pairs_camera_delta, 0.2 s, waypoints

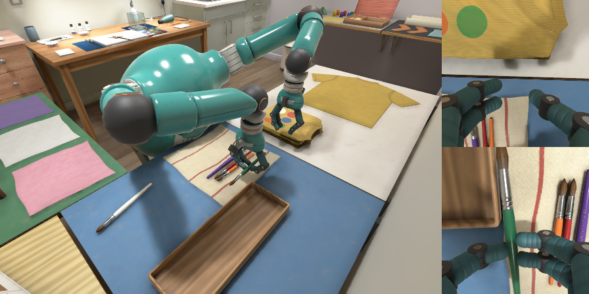R 85 65 741, 2 78 63, -74 -41 53, 6, tips 0 -15 130, 12 8 130, -12 8 130. L 227 -68 855, 0 78 63, 71 44 -55, 30, tips 0 24 145, 12 -23 146, -12 -23 146. Base. Camera 576, -1 -78 -63

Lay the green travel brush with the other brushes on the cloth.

R: position x=-26 y=-29 z=+37 rotation rx=+0.2 ry=+0.9 rz=+1.3 grip=-6 thumb thumb_x=+0 thumb_y=+4 thumb_z=-2 index index_x=+0 index_y=-4 index_z=-2 middle middle_x=+0 middle_y=-3 middle_z=-2 | L: position x=+0 y=+0 z=+0 rotation rx=+0.1 ry=+0.1 rz=+0.1 thumb thumb_x=+0 thumb_y=+0 thumb_z=+0 index index_x=+0 index_y=+0 index_z=+0 middle middle_x=+0 middle_y=+0 middle_z=+0 | base forward=+0 left=+0 turn_left=+0.0
